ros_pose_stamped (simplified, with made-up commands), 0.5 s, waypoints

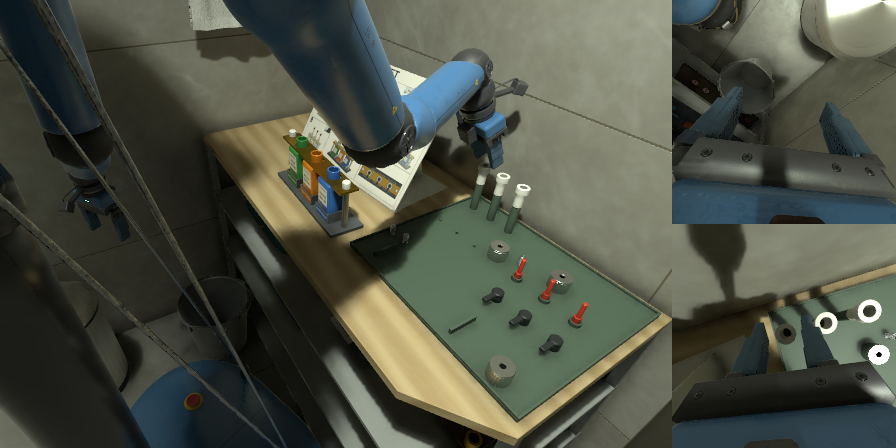R 721 -213 867, 44 -20 -88, -41 -91 0, 41. L 144 510 607, 0 0 -100, -30 95 0, 94. Base. Camera -111 -480 1290, 61 51 -61, 66 -75 2
right_pose: {position: {x: 0.7209, y: -0.2127, z: 0.8670}, orientation: {x: 0.947, y: -0.205, z: 0.241, w: 0.053}}
right_gripper: {position: 0.0408}
left_pose: {position: {x: 0.1436, y: 0.5098, z: 0.6066}, orientation: {x: 0.151, y: -0.989, z: 0.000, w: 0.000}}
left_gripper: {position: 0.0940}
base: {forward: 0.0000, left: 0.0000, turn_left: 0.000}

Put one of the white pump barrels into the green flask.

right_pose: {position: {x: 0.7205, y: -0.2123, z: 0.8495}, orientation: {x: 0.947, y: -0.205, z: 0.242, w: 0.052}}
left_pose: {position: {x: 0.1435, y: 0.5098, z: 0.6066}, orientation: {x: 0.151, y: -0.989, z: 0.000, w: 0.000}}
